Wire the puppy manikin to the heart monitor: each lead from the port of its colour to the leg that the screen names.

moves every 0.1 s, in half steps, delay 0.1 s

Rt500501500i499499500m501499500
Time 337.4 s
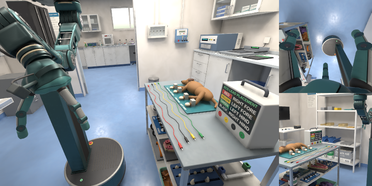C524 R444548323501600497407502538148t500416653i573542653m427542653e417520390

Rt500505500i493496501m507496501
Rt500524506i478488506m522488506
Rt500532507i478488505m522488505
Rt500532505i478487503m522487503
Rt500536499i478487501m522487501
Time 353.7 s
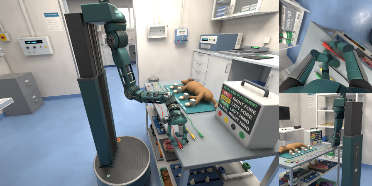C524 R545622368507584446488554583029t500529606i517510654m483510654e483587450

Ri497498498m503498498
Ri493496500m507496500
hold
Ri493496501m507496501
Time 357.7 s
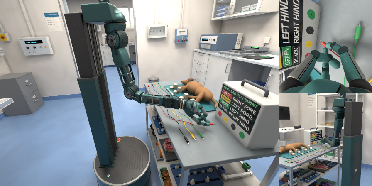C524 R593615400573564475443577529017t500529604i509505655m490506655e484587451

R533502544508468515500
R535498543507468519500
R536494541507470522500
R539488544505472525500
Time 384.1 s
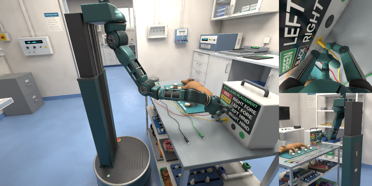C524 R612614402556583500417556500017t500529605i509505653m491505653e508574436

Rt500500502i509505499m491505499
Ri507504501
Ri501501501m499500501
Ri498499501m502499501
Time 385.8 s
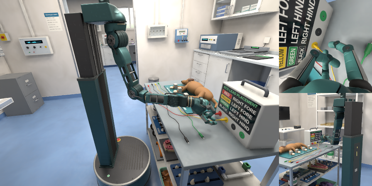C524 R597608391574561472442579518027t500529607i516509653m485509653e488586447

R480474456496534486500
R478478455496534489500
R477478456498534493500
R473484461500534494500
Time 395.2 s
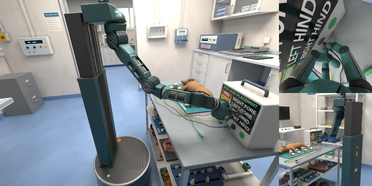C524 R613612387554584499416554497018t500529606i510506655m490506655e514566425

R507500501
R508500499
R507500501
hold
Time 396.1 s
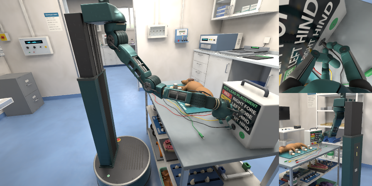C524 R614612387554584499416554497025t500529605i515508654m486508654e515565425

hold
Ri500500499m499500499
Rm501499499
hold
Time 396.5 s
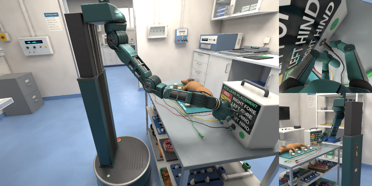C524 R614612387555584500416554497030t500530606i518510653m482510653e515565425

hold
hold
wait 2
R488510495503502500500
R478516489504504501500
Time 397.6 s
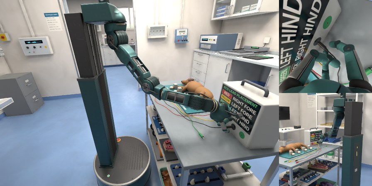C524 R611615386554584500416554500030t500530606i518510653m482510653e513566425

Ri489494499m511494499
Ri489494498m511494498
Rm512493497
Ri493496497m513493495
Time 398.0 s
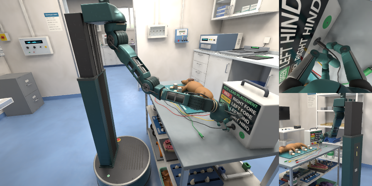C524 R611615386554584500416554500018t500529606i509505653m489506653e513567425

Ri491495496m514492494
Rt500500499i487493493m517490490
Ri485491491m519489488
Ri483490489
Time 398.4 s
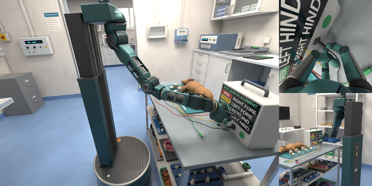C524 R610615386554584500416554500017t500529606i509505653m491505654e513567425

Ri482490488
hold
hold
R506496502
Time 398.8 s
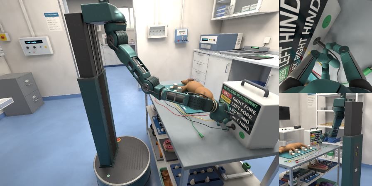C524 R610615386554584500416554500016t500529605i508505653m491505654e513567425

R506496505
R509496505
R513498503
R517498502
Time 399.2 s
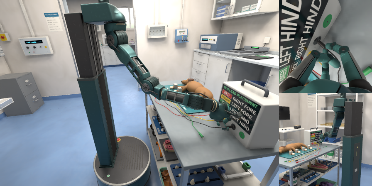C524 R611615386554584500416554500016t500529606i508504652m491505654e513567425

R520496501
R521496500
R523496501
hold
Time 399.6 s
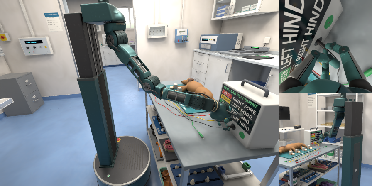C524 R612615386553585500415553500016t500529605i507504652m490506654e515565425

R517494502t500500501i498499499m506497496
Ri496498498m508495494
Ri494497498m510494493
Ri492495496m514492490
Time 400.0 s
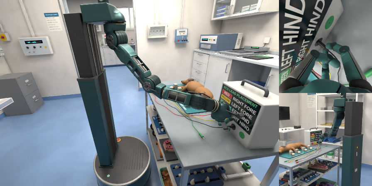C524 R613615386553585500415553500017t500529606i508505652m489506653e515565425

Rt500500498i489494495m518489488
R514496502i487493495
R507494501
R499494502
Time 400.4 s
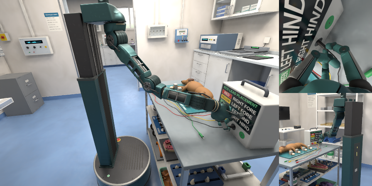C524 R612615386553585500415553500016t500529605i508504652m490506652e515565425

R499496502
hold
hold
Rt500500502i508504500m494504500
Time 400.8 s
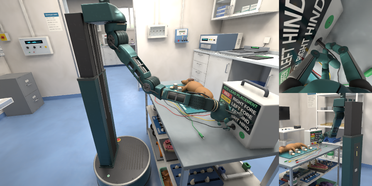C524 R612615386554584500416554500016t500529604i508504653m490506653e514566426

Ri509505500m491505499
Ri509505499m491505499
Rt500500499i507504500
Rt500500498i502501500m499500501
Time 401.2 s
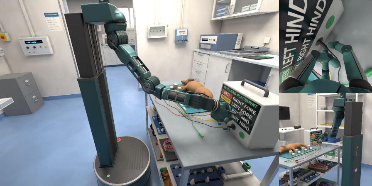C524 R612614387554584500416554500028t500529606i516509653m483510652e514566426

Ri499500500m502499501
Rm503498501
Rt500500501
hold
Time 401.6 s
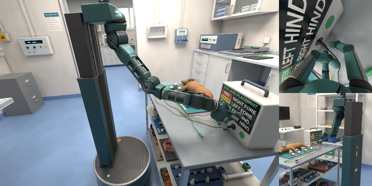C524 R612615386554584500416554500028t500529604i516509653m484509653e514566425

Rt500500502
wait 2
R497482492502504494500
R493464484506510490500
R490454475510514482500
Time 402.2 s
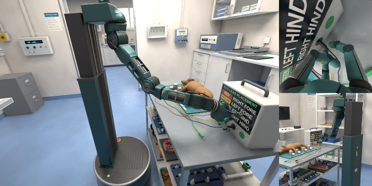C524 R612612385556583500417556502027t500530607i516509653m484509653e512568426

R489450470511520475500
R490454465508524472500
R490458465506524474500
R489464467504526477500
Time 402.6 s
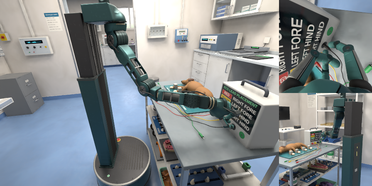C524 R610601378570571496431570519027t500529607i516509653m484509653e506572427

R487470466501528477500
R486478467500530479500
R485486469499532483500
R482496474498534487500
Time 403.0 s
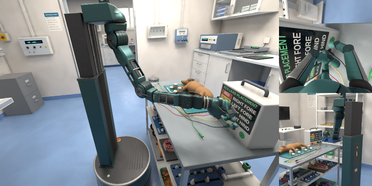C524 R607595370578559480449579533027t500530607i516509653m485509653e502576431

R480502475495536490500
R477508480495536496500
R473514485496536499500
R469518490497536503500
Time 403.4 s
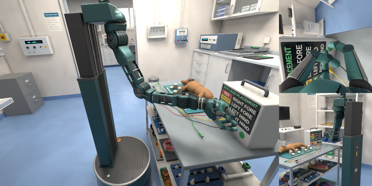C524 R602596364573554458463583542027t500529607i516509653m485509653e500579436

R467524495498536509500
R466528503500536513500
R464528508500534513500
R460530516503534515500
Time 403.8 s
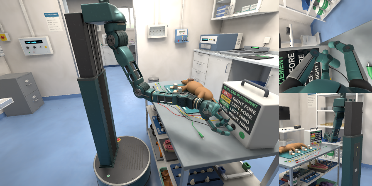C524 R594601363556557440471581551027t500530607i516509653m485509653e500580441

R459528523504534517500
R461526533506532518500
R461526543510530519500
R461524551514528517500
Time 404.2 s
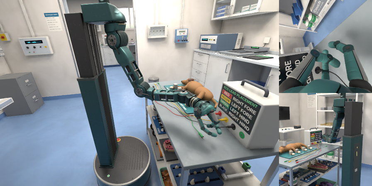C524 R585608369532565431474576560027t500530607i516509653m485509653e501581446

R464520561515528516500
R471514570521528513500
R480506572525524508500
R492502559523516501500
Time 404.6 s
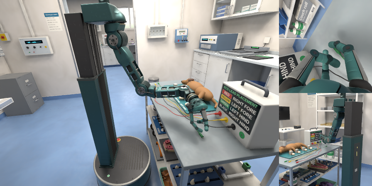C524 R577612384511577437481564575027t500529607i516509653m485509653e504581451

R502500538517512496500
R504498517508506497500
hold
hold
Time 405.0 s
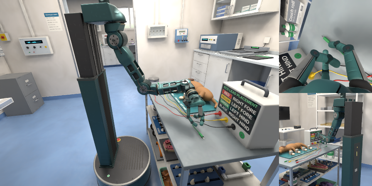C524 R576612391508583444487556582027t500530607i516509653m485509653e505580452

hold
R504524480
R506548463501502498500
R504544464
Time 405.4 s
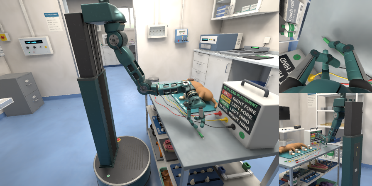C524 R577617387508583445488556582027t500529607i516509653m485509653e506579450

R505528478500500500500
R502516491
R500508497
hold
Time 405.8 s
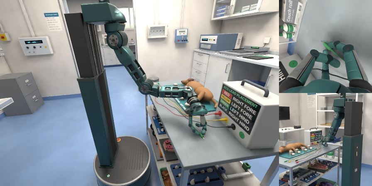C524 R577622384508583445488556582027t500530607i516509653m485509653e508578449

R500502500
hold
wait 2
Ri491495500m508495500
hold
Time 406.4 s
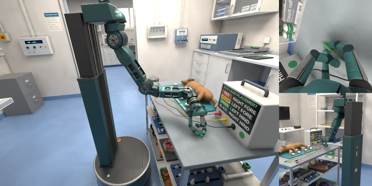C524 R577622384508583445488556582027t500530607i516509653m485509653e508578449

hold
Ri492495498m508496498
Ri488493495m511493495
Ri485491493m515492493
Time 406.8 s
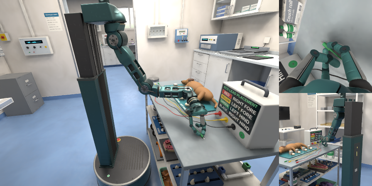C524 R577622384508583445488556582019t500529607i511506655m489506655e508578449

Ri483490490m517490490
Ri482489489m518490489
Rt500500499m518489489
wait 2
R501492498
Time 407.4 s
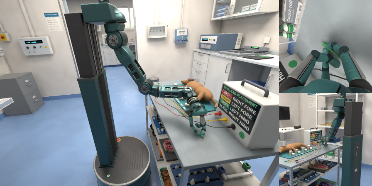C524 R577622384508583445488556582018t500529606i510506655m490506654e508578449

R501480498
R498462499
R498454499
R500468500
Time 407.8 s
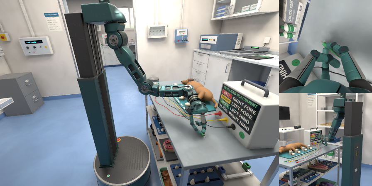C524 R577616384508583445488556582017t500529606i509505654m491505654e507578449

hold
hold
hold
R501494496492494501500
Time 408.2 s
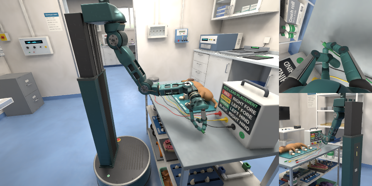C524 R577614384508583445488556582017t500529606i509505654m491505654e507578449

R505490488485488503500
R510492482479482503500
R518498476475476502500
R523502473477472502500
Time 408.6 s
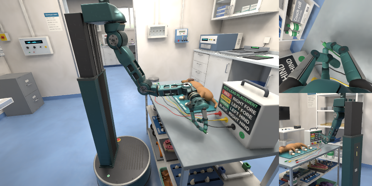C524 R579612381513576436479565573017t500529606i509505654m491505654e504580449

R528506471479470503500
R532508472482466503500
R536510473487464502500
R538510474493464502500
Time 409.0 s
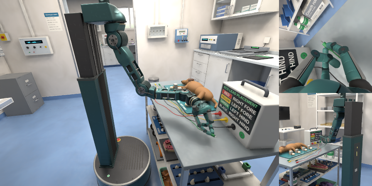C524 R586613374528566430461574555017t500529606i509505654m491505654e502581447

R536508476496464502500
R535508477497462503500
R535508480499462504500
R533502483502462504500
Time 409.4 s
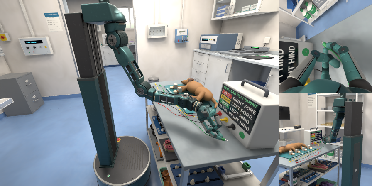C524 R595615369544565438446574540017t500529606i509505654m491505654e503579441

R530498486502462504500
R526496491500462506500
R525492495502464507500
R521492500502464510500
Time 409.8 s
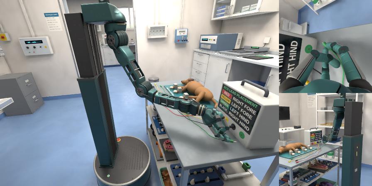C524 R602615367557567453434572523017t500529606i509505654m491505654e504576434

R517492502501464511500
R516490506500464513500
R514492512500466516500
R514492517498468517500
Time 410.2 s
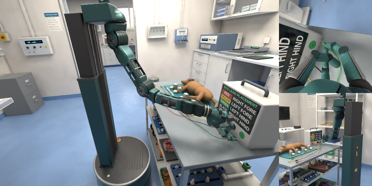C524 R606613368560573469424564504017t500529606i509505654m491505654e508571427

R516494519496470517500
R517496514497478513500
R515498510498488509500
hold
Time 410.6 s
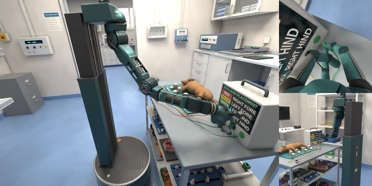C524 R609613372557580478418555487017t500529606i509505654m491505654e512566423

hold
hold
R504500501500498500500
R508500499499498502500
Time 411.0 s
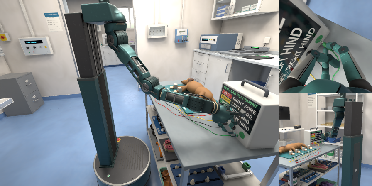C524 R610612372556580479417554486017t500529606i509505654m491505654e513566423

R508498499499498502500
R506498500
R504498501
R504500501
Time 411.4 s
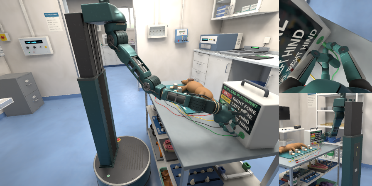C524 R612612372556580479417554485017t500529606i509505654m491505654e514564422

R506500500
R506500500
R506500500
R506500500
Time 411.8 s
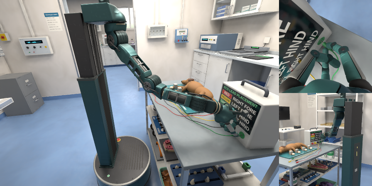C524 R612613372556580479417554485017t500529606i509505654m491505654e515563422

R507498501
R507498501
R507500501
R507500501
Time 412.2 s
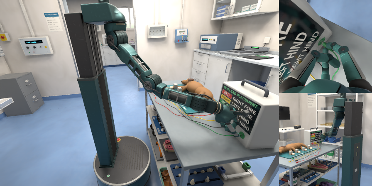C524 R613612372556580479417554485017t500529606i509505654m491505654e516562422

hold
R504500501
hold
hold
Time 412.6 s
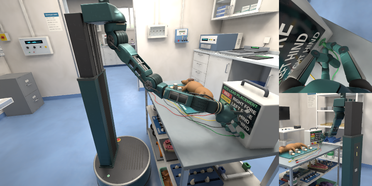C524 R614612372556580479417554485017t500529606i509505654m491505654e517561422

Rt500500501i506503501m494503501
Ri510506500m490506500
Ri509505499m491505499
Rt500500499i507504500m492504500
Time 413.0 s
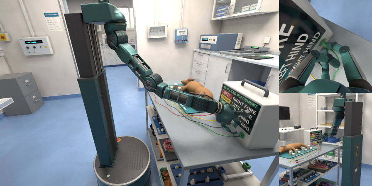C524 R614612372556580479417554485025t500529607i515508654m485509654e517561422

Rt500500498i501501500m499501500
Ri499500499m501499499
hold
hold
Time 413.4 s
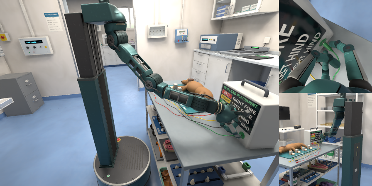C524 R614612372556580479417554485029t500530605i517510653m483510653e517561422

Rt500500501
Rt500500502
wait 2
R484508497
R471516497
R476514498501502498500
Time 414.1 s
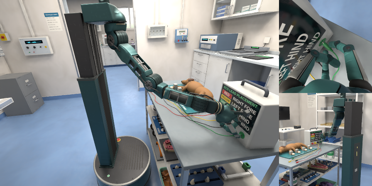C524 R612614372556580479417554485029t500530607i517510653m483510653e514564422

hold
R500500500500500500500
hold
Ri491495500m509495500
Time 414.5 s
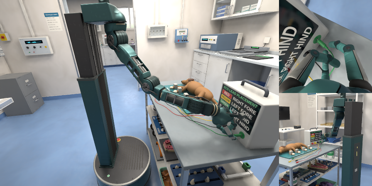C524 R610615372556580479417554485029t500529607i517510653m483510653e513565422

Ri489494499m511494499
Ri490494498m510494498
Rm507496498
Ri492495496m510494495
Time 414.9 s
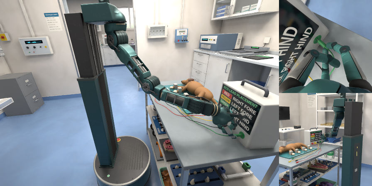C524 R610615372556580479417554485018t500530607i510506653m490506653e513565422

Ri489493494m513492493
Rt500500499i486492492m516491491
Rt500500498i483490490m518490489
Ri483490489m518489487
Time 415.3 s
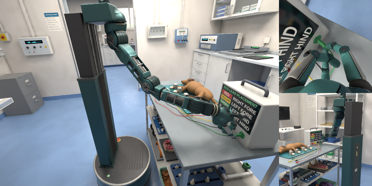C524 R610615372556580479417554485016t500530606i509505653m491505653e513565422

Ri482490488
hold
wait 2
R503498500
R508498499
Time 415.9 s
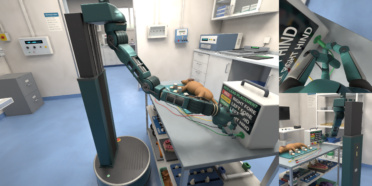C524 R610615372556580479417554485016t500529605i509505653m492505653e513565422

R513498500
R514498502
R519500503
R521500503
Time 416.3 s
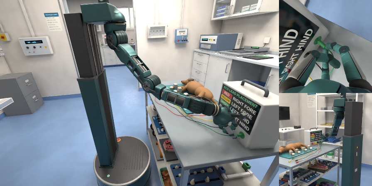C524 R611615371556580479417554486016t500529605i508505652m491505652e515563421

R524498502
hold
Rt500500501i495497498m506496498
Rt500500502i493496497m509495497
